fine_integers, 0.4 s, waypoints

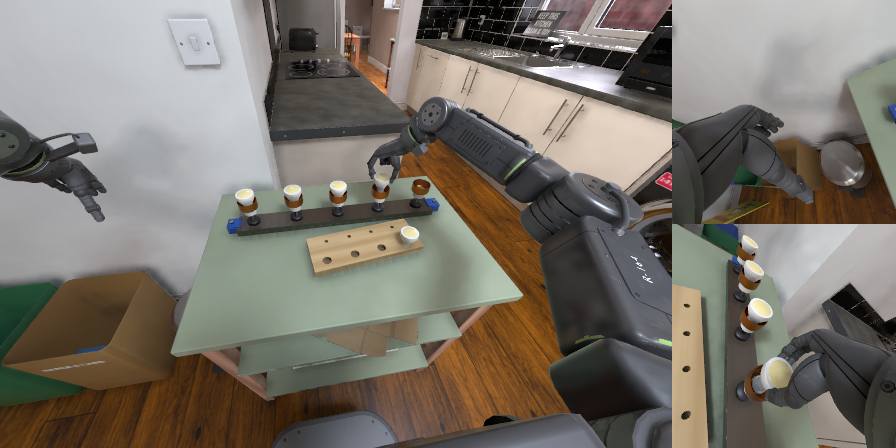R 651 -224 140, 0 0 -100, 64 77 0, 39, tips 13 14 104, 20 65 105, 5 65 105, -8 35 48, -18 34 43. L 527 380 222, 0 0 -100, -88 -48 0, 81, tips 13 10 103, 18 -89 104, 3 -90 105, -11 -90 102, -24 -88 86. Base. Head -9 44. Camera 135 -12 488, 70 -11 -70, -15 -99 0
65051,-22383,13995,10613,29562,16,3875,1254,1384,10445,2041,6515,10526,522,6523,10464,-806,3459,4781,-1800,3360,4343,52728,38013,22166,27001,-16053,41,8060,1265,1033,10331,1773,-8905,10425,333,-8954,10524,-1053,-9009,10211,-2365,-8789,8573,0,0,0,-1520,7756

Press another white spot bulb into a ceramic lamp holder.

64953,-22437,13031,10534,29561,53,2387,1487,4344,9532,1826,4761,10133,504,5062,9997,-810,3469,4754,-1772,3364,4344,52742,38099,22126,26905,-16228,44,8060,1265,1033,10331,1773,-8905,10425,333,-8954,10524,-1053,-9009,10211,-2365,-8789,8573,-7,1,-6,-1542,7759
